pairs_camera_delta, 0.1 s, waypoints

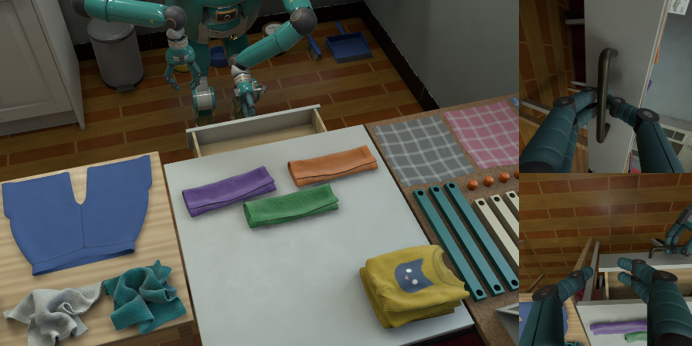R -248 -291 1628, 3 73 69, 96 -21 19, 34, tips 0 -26 145, 12 25 146, -12 25 146. L -23 -189 1769, 25 93 -27, 13 -30 -94, 0, tips 0 1 142, 12 -3 144, -12 -2 145. Base. Camera 1993, 2 -61 -79

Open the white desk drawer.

R: position x=+0 y=-1 z=+0 grip=-1 thumb thumb_x=+0 thumb_y=+0 thumb_z=+0 index index_x=+0 index_y=+0 index_z=+0 middle middle_x=+0 middle_y=-1 middle_z=+0 | L: position x=-4 y=-12 z=+8 rotation rx=+0.6 ry=+0.0 rz=+0.1 thumb thumb_x=+0 thumb_y=-19 thumb_z=-13 index index_x=+0 index_y=+15 index_z=-8 middle middle_x=+0 middle_y=+19 middle_z=-11 | base forward=+1 left=+0 turn_left=+0.0
